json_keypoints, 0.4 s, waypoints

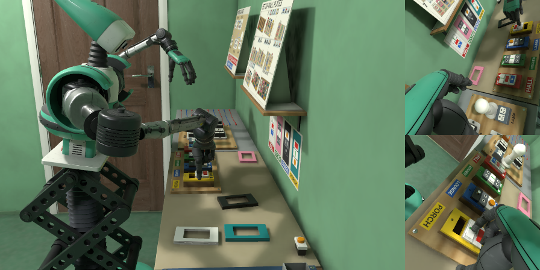R 394 -125 72, 0 -7 -100, -1 100 -7, 40, tips 15 8 125, 15 83 125, 7 44 74, -10 40 65, -22 40 58. L 319 369 303, 2 0 -100, -71 70 -1, 96, tips 15 12 123, 21 -106 124, 4 -106 125, -13 -107 122, -28 -104 102. Base. Camera 369 -1270 546, 3 96 -29, 100 -3 0
{"right": {"points": [394.4, -116.0, 191.6, 394.6, -154.8, 74.1, 394.1, -94.7, 69.7], "thumb": [14.9, 8.2, 124.7], "index": [15.2, 83.3, 125.1], "middle": [6.5, 43.7, 73.6], "ring": [-9.7, 40.4, 64.8], "little": [-21.7, 39.6, 58.1]}, "left": {"points": [316.7, 368.5, 422.7, 278.0, 409.8, 302.0, 360.5, 328.3, 303.4], "thumb": [15.0, 12.0, 123.1], "index": [21.1, -105.7, 124.2], "middle": [4.0, -106.2, 125.3], "ring": [-12.5, -106.9, 121.5], "little": [-28.1, -104.4, 102.2]}, "base": [0.0, 0.0, 0.000]}

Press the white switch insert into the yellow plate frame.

{"right": {"points": [394.2, -115.7, 169.9, 394.3, -156.8, 53.0, 393.8, -95.5, 47.7], "thumb": [14.8, 8.3, 124.7], "index": [15.0, 85.9, 125.7], "middle": [6.5, 43.7, 74.7], "ring": [-9.7, 40.4, 65.8], "little": [-20.9, 38.6, 59.9]}, "left": {"points": [317.5, 368.3, 422.2, 278.7, 409.6, 301.6, 361.2, 328.1, 302.9]}, "base": [0.1, 0.0, 0.000]}
